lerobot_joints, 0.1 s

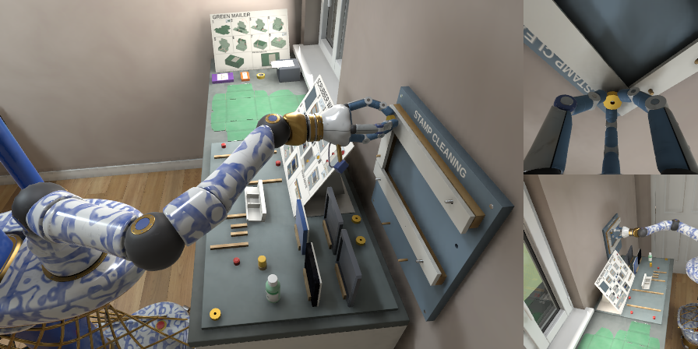R joints 37 79 95 89 15 -53 153, 819 62 398, 100 0 0, 0 94 -34, 19, tips 0 -15 145, 16 11 146, -15 10 146. Torso joints 592. Base. Camera 514 -517 801, 3 74 -67, 100 -8 -4
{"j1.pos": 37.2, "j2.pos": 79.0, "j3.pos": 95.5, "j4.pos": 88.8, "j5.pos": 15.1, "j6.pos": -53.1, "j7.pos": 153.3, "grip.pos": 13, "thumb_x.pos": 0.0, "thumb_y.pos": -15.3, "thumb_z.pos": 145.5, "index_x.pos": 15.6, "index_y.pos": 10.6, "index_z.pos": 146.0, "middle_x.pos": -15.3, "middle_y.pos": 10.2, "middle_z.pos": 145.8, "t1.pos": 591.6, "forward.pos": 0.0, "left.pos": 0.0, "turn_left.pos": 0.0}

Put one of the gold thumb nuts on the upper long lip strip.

{"j1.pos": 37.1, "j2.pos": 78.6, "j3.pos": 94.9, "j4.pos": 89.0, "j5.pos": 15.0, "j6.pos": -53.3, "j7.pos": 152.6, "grip.pos": 3, "thumb_x.pos": 1.0, "thumb_y.pos": -0.3, "thumb_z.pos": 137.5, "index_x.pos": -7.4, "index_y.pos": -1.4, "index_z.pos": 132.0, "middle_x.pos": 5.7, "middle_y.pos": 1.2, "middle_z.pos": 133.8, "t1.pos": 591.5, "forward.pos": 0.0, "left.pos": -0.1, "turn_left.pos": 0.0}
